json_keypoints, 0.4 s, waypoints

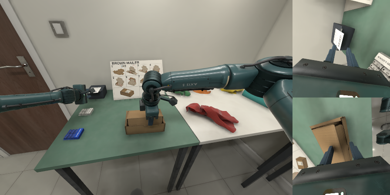R 463 -50 97, 25 0 -97, -97 -1 -25, 51. L 723 339 103, 90 4 -43, -43 -1 -91, 32. Base. Camera 119 -7 423, 85 -6 -52, -8 -100 0
{"right": {"points": [433.5, -49.2, 213.2, 497.7, -49.1, 105.8, 429.3, -50.0, 88.2]}, "left": {"points": [614.7, 334.9, 153.8, 712.1, 339.1, 79.1, 734.3, 339.7, 126.4]}, "base": [0.0, 0.0, 0.000]}

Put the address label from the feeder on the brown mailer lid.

{"right": {"points": [438.4, -49.7, 209.0, 497.3, -49.4, 98.2, 425.0, -51.1, 84.2]}, "left": {"points": [627.5, 335.7, 148.0, 725.6, 340.0, 74.7, 746.5, 340.6, 119.3]}, "base": [0.5, -0.2, 0.000]}
